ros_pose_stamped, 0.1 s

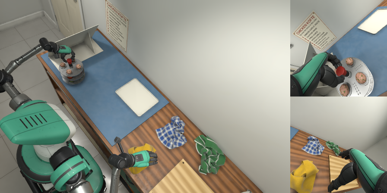R 378 -387 304, 21 -11 -97, 88 -41 24, 96, tips 15 -12 123, 21 106 124, 4 106 125, -13 107 122, -28 104 102. L 439 488 221, 1 0 -100, -100 6 -1, 28, tips 16 -25 124, 24 -68 125, 6 -68 125, -10 -40 60, -21 -40 54. Base. Camera 116 -484 1354, 42 31 -85, 74 -65 13
right_pose: {position: {x: 0.3784, y: -0.3872, z: 0.3038}, orientation: {x: 0.837, y: 0.534, z: 0.062, w: 0.102}}
right_gripper: {position: 0.0960}
right_thumb: {thumb_x: 0.0150, thumb_y: -0.0120, thumb_z: 0.1231}
right_index: {index_x: 0.0211, index_y: 0.1057, index_z: 0.1242}
right_middle: {middle_x: 0.0040, middle_y: 0.1062, middle_z: 0.1253}
right_ring: {ring_x: -0.0125, ring_y: 0.1067, ring_z: 0.1216}
right_little: {little_x: -0.0281, little_y: 0.1044, little_z: 0.1022}
left_pose: {position: {x: 0.4388, y: 0.4879, z: 0.2213}, orientation: {x: -0.686, y: 0.727, z: -0.003, w: 0.001}}
left_gripper: {position: 0.0276}
left_thumb: {thumb_x: 0.0158, thumb_y: -0.0251, thumb_z: 0.1239}
left_index: {index_x: 0.0240, index_y: -0.0678, index_z: 0.1249}
left_middle: {middle_x: 0.0065, middle_y: -0.0677, middle_z: 0.1247}
left_ring: {ring_x: -0.0095, ring_y: -0.0401, ring_z: 0.0598}
left_little: {little_x: -0.0211, little_y: -0.0395, little_z: 0.0542}
base: {forward: 0.0000, left: 0.0000, turn_left: 0.000}

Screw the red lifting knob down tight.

right_pose: {position: {x: 0.3782, y: -0.3873, z: 0.3039}, orientation: {x: 0.837, y: 0.534, z: 0.062, w: 0.102}}
right_thumb: {thumb_x: 0.0149, thumb_y: -0.0119, thumb_z: 0.1231}
left_pose: {position: {x: 0.4391, y: 0.4876, z: 0.2219}, orientation: {x: -0.524, y: 0.852, z: -0.005, w: 0.004}}
left_gripper: {position: 0.0127}
left_thumb: {thumb_x: 0.0160, thumb_y: -0.0374, thumb_z: 0.1211}
left_index: {index_x: 0.0225, index_y: -0.0621, index_z: 0.1240}
left_middle: {middle_x: 0.0064, middle_y: -0.0620, middle_z: 0.1229}
left_ring: {ring_x: -0.0096, ring_y: -0.0406, ring_z: 0.0580}
left_little: {little_x: -0.0209, little_y: -0.0400, little_z: 0.0525}
